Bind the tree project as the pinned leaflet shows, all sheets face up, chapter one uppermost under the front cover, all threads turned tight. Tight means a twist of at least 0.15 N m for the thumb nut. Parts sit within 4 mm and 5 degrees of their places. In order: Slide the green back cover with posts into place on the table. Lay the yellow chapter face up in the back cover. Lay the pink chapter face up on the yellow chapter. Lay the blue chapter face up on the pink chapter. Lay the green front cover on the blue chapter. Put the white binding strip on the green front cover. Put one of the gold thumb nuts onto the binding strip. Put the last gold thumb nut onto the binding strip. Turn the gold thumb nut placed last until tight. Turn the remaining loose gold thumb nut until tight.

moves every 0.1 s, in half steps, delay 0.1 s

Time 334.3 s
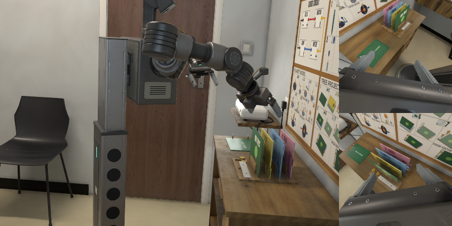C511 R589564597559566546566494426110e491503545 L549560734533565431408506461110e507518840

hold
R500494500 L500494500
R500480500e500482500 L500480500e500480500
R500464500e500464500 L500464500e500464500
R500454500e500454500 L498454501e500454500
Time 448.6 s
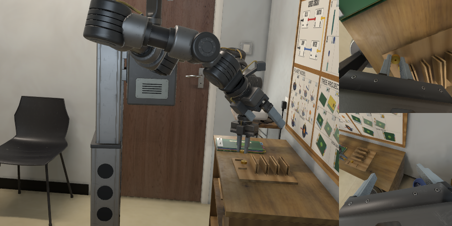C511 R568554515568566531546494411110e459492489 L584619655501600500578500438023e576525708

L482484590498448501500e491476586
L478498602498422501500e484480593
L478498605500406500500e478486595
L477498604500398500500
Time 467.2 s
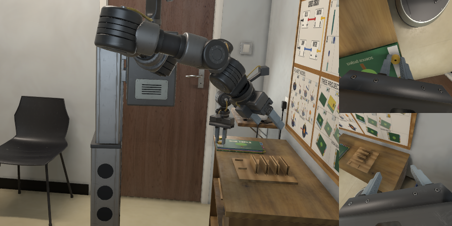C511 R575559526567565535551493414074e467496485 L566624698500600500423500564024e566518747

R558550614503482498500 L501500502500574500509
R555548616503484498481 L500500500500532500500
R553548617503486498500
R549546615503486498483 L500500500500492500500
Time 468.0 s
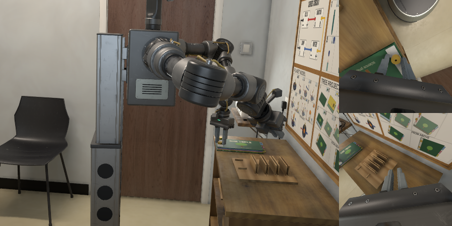C511 R596579572560562552568495427010e518525483 L566624698500600500425500566033e566517746

R538544623503486498500e609572564 L498500501500376500500
R532544622503488498500e599570571 L498502501500378500500
R529544625503488498500 L500500500500378500500
R526542624503488498500 L500500500500378500500
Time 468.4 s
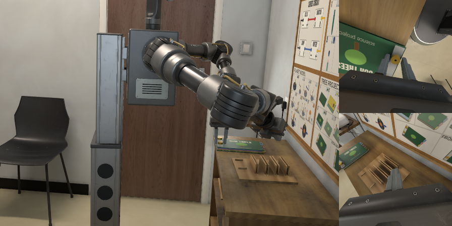C511 R604588597555559558575496434000e540540496 L566624698500600500401500487033e565520748

R523542627504486499500 L500500500500376500500e496510505
R522540625504488499500 L500500500500376500500
R519540627504488499500 L500500500500378500500
R516540627503488500500 L498500501500378500500
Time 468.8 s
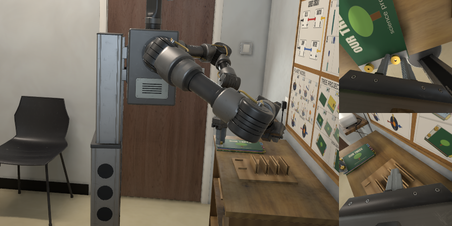C511 R609597623550557565580497441000e556553514 L566624698500600500446500416033e564522749

R511536628503488500500 L498500501502378499500e500506500
R510534629504488499500 L500500500502378499500
R506534627504488499500 L500500500500378500500
R505530622504488499500 L500498500500376500500
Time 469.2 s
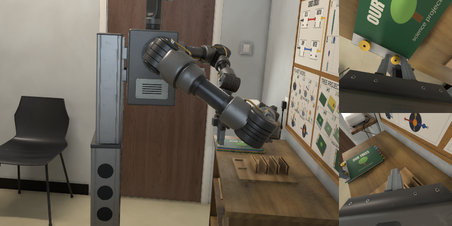C511 R611604649544556570585498448000e565563535 L566624698500600500527500404033e564524750

R502526618503488500500 L500500500500376500500
R498524610502490499500 L500500500500378500500e499508498
R497522601503490500500 L500500500500378500500
R497522594503492500500 L499500498500378500500
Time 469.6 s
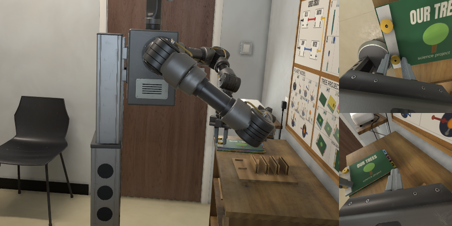C511 R612610673538555575589499455000e570568557 L566624698500600500591500458033e563527751

R497526581503492500500 L499500498500378500500
R497534567502494499500 L500500500500376500500e498506501
R501542539502496499500 L501500502500376500500
R501546514 L500498500500378500500
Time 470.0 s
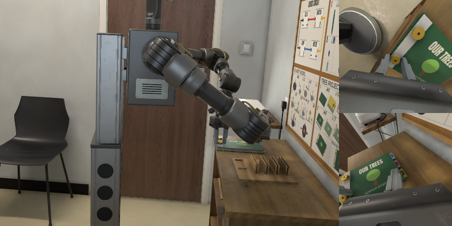C511 R611616689534553577592500460000e570571573 L566624698500600500591500541033e562529752

R502540499 L499498498500376500500
R500528497 L499500498500384500482e496508505
L500500500500424500500
R500506500 L500500500
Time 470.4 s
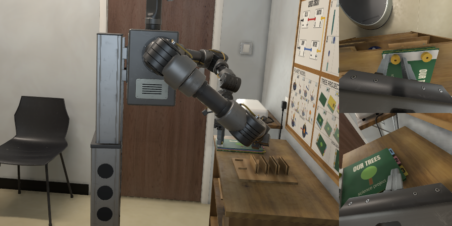C511 R611623690534553578592500460000e568574577 L566624698500600500533500594032e561531753

hold
L499500498500500500500
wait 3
R499504498
R499508498
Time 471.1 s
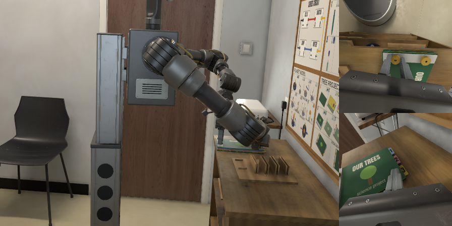C511 R611623690534553578592500460000e568574577 L566624698500600500527500596024e561531753

R499512498
R500512500 L500500500
R498516501
R497514500
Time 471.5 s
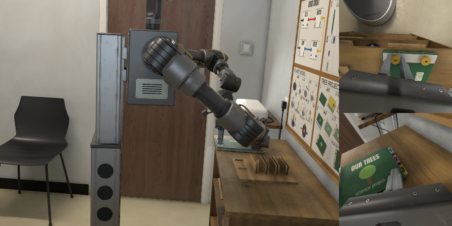C511 R611624690534552578592500460000e567575577 L566624698500600500527500596024e561531753

hold
hold
hold
L500500500500548500500
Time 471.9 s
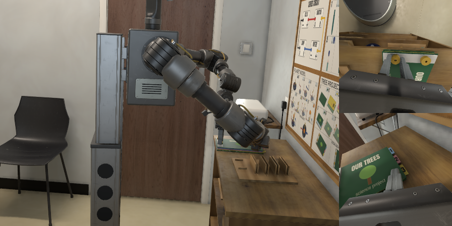C511 R611624690534552578592500460000e567575577 L566624698500600500527500596024e561531753

R500516497 L500500500500594500500
L500500500500620500500e505486496
R498514497 L500500500500622500500
R498514497 L500500500500624500500
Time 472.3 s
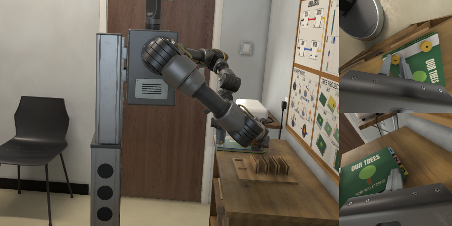C511 R611624690534551579592500460000e567575577 L566624698500600500578500562024e562530753

L500500500500622500500
L500500500500622500500e505486494
L500500500500624500500
L500500500500624500500
